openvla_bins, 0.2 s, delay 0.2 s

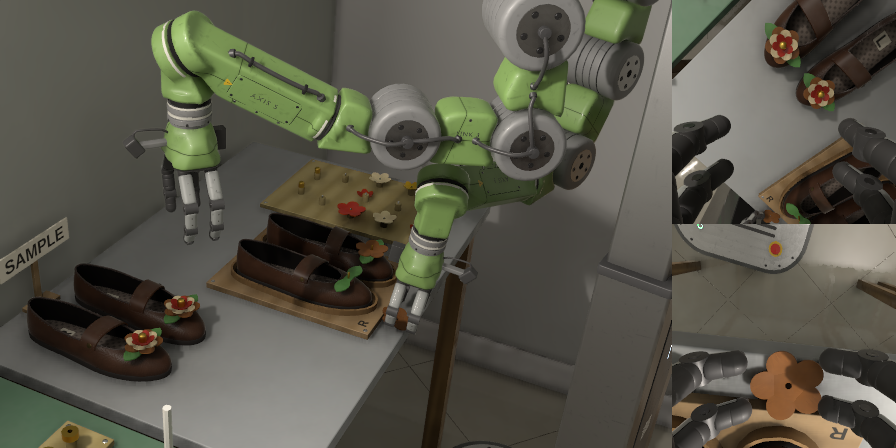R 117 155 1503, -18 81 56, -30 49 -82, 45, tips 18 -31 131, 18 31 131, -18 31 131, -18 -31 131. L -206 -10 1276, -6 87 50, -41 -48 78, 77, tips 18 47 147, 18 -47 147, -18 -47 147, -18 47 147. Base. Camera 883, 6 -86 -50

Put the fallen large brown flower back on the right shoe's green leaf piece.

129 133 130 129 129 136 102 128 127 129 128 129 129 128 129 129 128 127 129 128 128 128 128 128 128 158 128 128 128 128 128 128 128 128 128 128 128 128 128 128 128
